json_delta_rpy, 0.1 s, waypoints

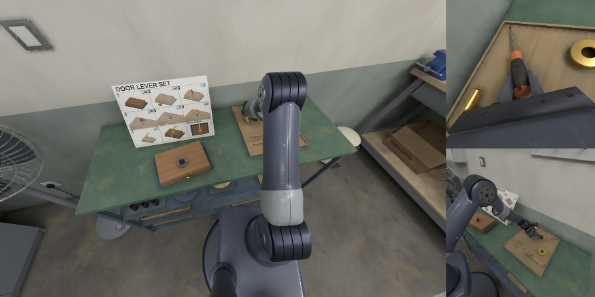R 696 -40 825, 57 -47 -67, -64 -77 -1, 33. Camera 13 158 1442, 57 3 -82, 6 -100 0

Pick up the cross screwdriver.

{"arm": {"position": {"x": 0.0, "y": 0.4, "z": 7.0}, "rotation": {"roll": 0.0, "pitch": 0.3, "yaw": 0.0}, "grip": 0.27}}
